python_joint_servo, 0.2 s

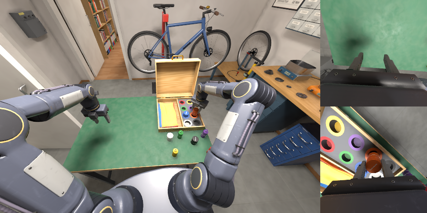R joints 25 38 8 81 -29 57 49, 514 -399 960, 0 0 -100, -80 -60 0, 41. L joints -21 24 -24 96 -12 62 -4, 467 239 1073, 0 1 -100, -15 -99 -1, 58. Torso joints 585. Base. Head -12 48. Camera 51 -17 1597, 65 -14 -74, -21 -98 0
right.servo_j([0.443, 0.671, 0.135, 1.413, -0.498, 0.994, 0.850])
right.gripper.move(0.041)
left.servo_j([-0.372, 0.422, -0.424, 1.669, -0.211, 1.083, -0.066])
left.gripper.move(0.058)
torso.move(0.585)
base.move(0.000, 0.000, 0.000)
head.move(-0.207, 0.838)

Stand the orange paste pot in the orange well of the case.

right.servo_j([0.444, 0.676, 0.133, 1.411, -0.499, 0.988, 0.849])
right.gripper.move(0.039)
